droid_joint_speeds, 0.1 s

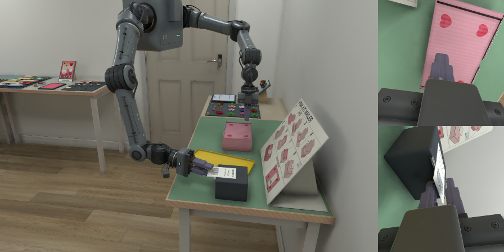R joints 31 51 -111 58 70 -12 0, 506 -474 79, 99 3 -10, 10 0 99, 19. L joints 79 3 -106 68 -62 -3 84, 515 -36 137, 5 -13 -99, -95 -32 0, 0. Torso joints 649. Base. Camera 846 -1294 605, -42 83 -37, 89 45 -1

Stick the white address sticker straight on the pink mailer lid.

[0.00, 0.00, 0.00, 0.00, 0.00, 0.00, 0.00, 1.00, 0.00, 0.00, 0.00, 0.00, 0.00, 0.00, 0.00, 1.00, 0.000, 0.000, 0.000, 0.00]
